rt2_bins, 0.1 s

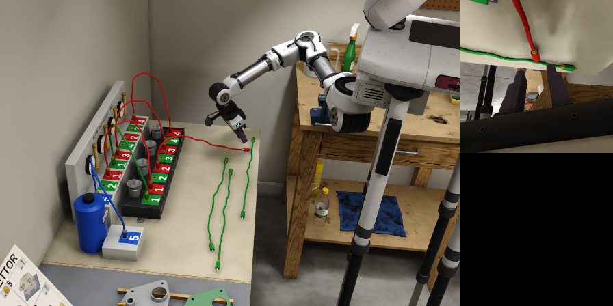R 621 -126 70, -32 -31 -89, 69 -72 1, 29. Base. Camera 166 1473 1087, 25 -80 -55, -94 -33 5

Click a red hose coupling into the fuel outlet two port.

0 127 127 125 128 129 129 188 128 128 128
